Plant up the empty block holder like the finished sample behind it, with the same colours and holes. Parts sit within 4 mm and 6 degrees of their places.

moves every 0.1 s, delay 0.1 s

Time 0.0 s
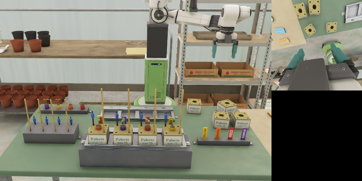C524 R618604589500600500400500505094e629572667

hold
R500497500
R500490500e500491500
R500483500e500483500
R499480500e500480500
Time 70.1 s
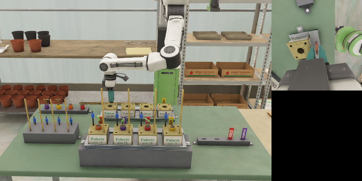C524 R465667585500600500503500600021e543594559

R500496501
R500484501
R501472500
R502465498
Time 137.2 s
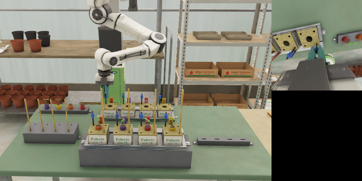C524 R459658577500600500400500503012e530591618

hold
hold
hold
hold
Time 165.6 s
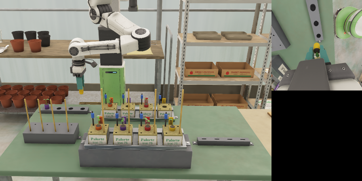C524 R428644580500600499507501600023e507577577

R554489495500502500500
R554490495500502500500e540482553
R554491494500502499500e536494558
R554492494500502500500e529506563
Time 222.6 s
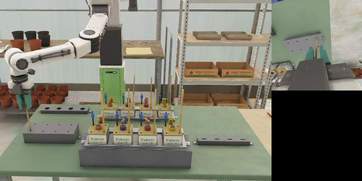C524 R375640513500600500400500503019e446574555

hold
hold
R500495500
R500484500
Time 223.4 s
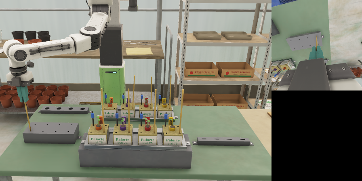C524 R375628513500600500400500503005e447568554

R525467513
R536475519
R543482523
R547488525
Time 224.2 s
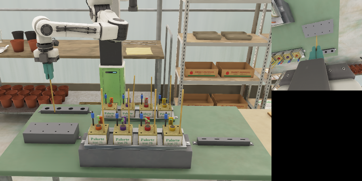C524 R405609528500600499400500503005e481561559

R549498525
R549499526e547498529
R548500526e546493532
R548501526
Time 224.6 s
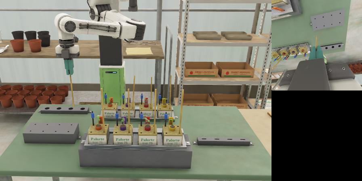C524 R426608539500600499400500503005e501562570

R548503525
R548504525
R547506525e537504545
R547509525e534504548
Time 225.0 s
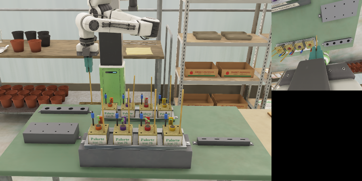C524 R447609549500600500400500503005e520564586

R545511524e531506550
R540515521e524504546
R531517517e518501538
R518519510
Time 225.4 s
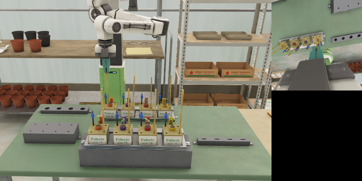C524 R466614559500600500400500503005e533566606

R509517505
R503510501
R501504500
hold
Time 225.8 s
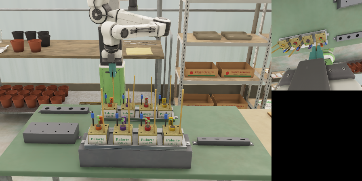C524 R471621562500600500400500503005e535568613

R499500500
hold
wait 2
R500500501
R500502502
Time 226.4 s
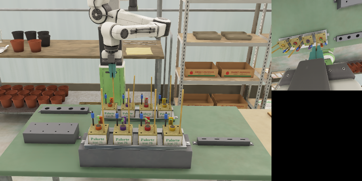C524 R471621562500600500400500503005e535568613

R499504503
R499504504
R500504504
R500504503
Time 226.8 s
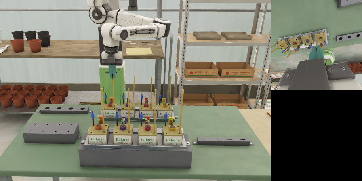C524 R471623563500600500400500503005e535569614

R500505501
R500506500
R500506500
R500505500
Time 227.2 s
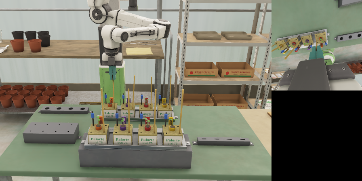C524 R471625563500600500400500503005e535571615

R500505500
R499505500
R499506500
R500506500
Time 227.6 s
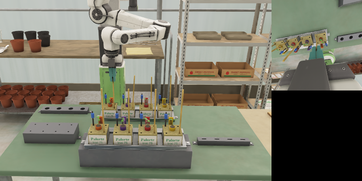C524 R471627563500600500400500503005e535572615

R500505500
R500505500
R500505501
R500505501
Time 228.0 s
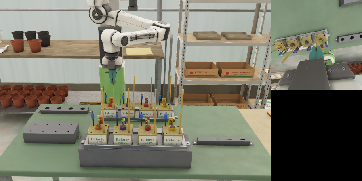C524 R471630563500600500400500503005e535574615

R500504500
hold
R500500500
hold
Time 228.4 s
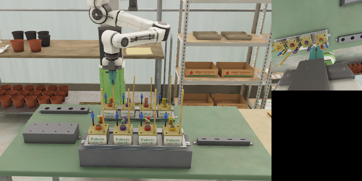C524 R471631563500600500400500503005e535574615

hold
hold
hold
hold
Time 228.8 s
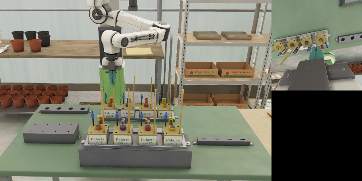C524 R471631563500600500400500503005e535574615

hold
R500500500500500500535
hold
hold
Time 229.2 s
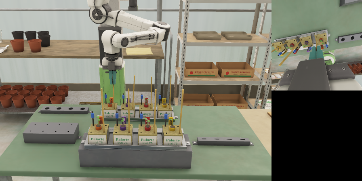C524 R471631563500600500400500503005e535574615

hold
hold
hold
hold
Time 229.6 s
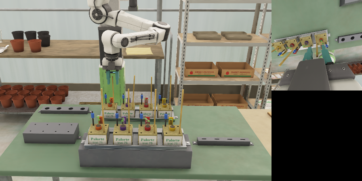C524 R471631563500600500400500503038e535575615

hold
R500499500
R500490500
R500479500
R500469500
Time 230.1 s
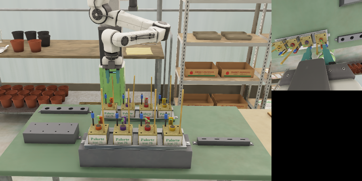C524 R471628563500600500400500503040e535574615

R499462501
R490465504
R479473507
R467482510e489498473
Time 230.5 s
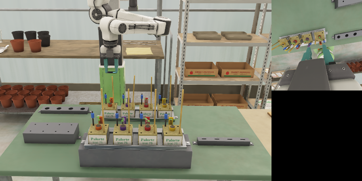C524 R468614564500600500400500503040e535567613

R458489513e484500465
R453495514
R452499515
R453503515e472494458
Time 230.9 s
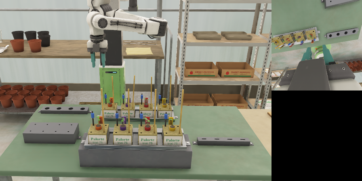C524 R450610570500600500400500503040e528565599

R455507514e470494460
R463510512e473502468
R471514509e476509476
R483514505
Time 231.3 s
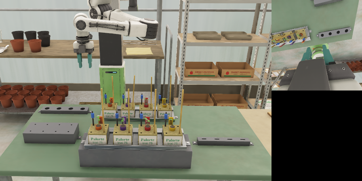C524 R433614576501600500400501503040e516564582

R492513502
R498508501
hold
hold
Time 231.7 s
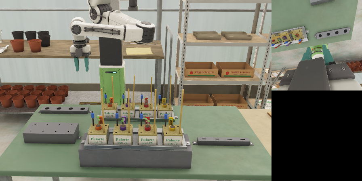C524 R430618577500600500400500503040e512568578

hold
hold
hold
hold
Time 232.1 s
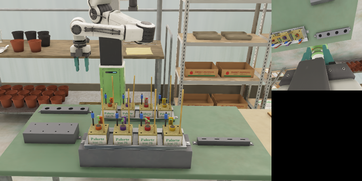C524 R430618577500600500400500503040e512568579

hold
hold
hold
hold
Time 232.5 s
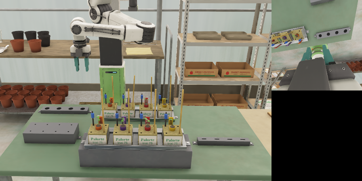C524 R430618577500600500400500503040e512568579

done
